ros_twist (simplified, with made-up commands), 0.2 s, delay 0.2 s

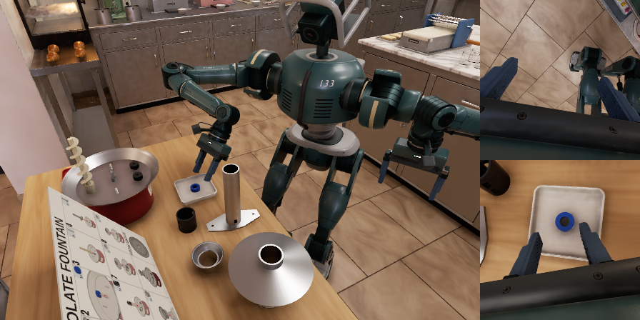R 439 -203 61, 55 -14 -82, -24 -97 0, 52. L 279 359 151, 0 0 -100, 0 -100 0, 110. Base. Camera 1003 349 668, -66 -47 -58, -56 83 -2

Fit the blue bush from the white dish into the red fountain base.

right_twist: {linear: {x: 0.047, y: -0.037, z: -0.059}, angular: {x: 0.00, y: 0.00, z: 0.00}}
right_gripper: {position: 0.052}
left_twist: {linear: {x: 0.000, y: 0.000, z: 0.000}, angular: {x: 0.00, y: 0.00, z: 0.00}}
left_gripper: {position: 0.110}
cmd_vel: {linear: {x: 0.000, y: 0.000}, angular: {z: 0.00}}
